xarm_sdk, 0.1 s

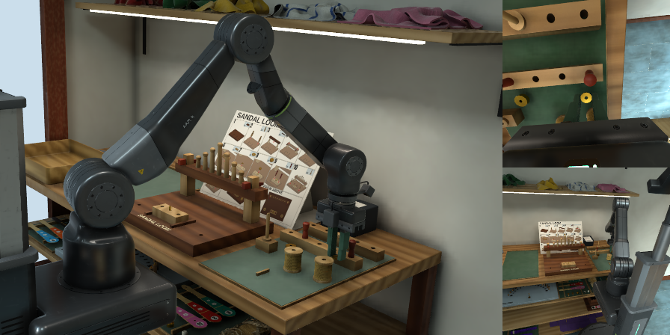R 574 -209 52, 0 0 -100, 0 -100 0, 21. Base. Camera -524 -1056 626, 66 70 -26, 73 -68 5
arm.set_servo_cartesian([573.8, -208.6, 51.8, -179.9, 0.3, -0.1])
arm.set_gripper_position(159)
base.move(0.0, 0.0, 0.0)

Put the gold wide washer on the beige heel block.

arm.set_servo_cartesian([559.9, -167.4, 83.1, -179.9, 0.4, -0.1])
arm.set_gripper_position(0)
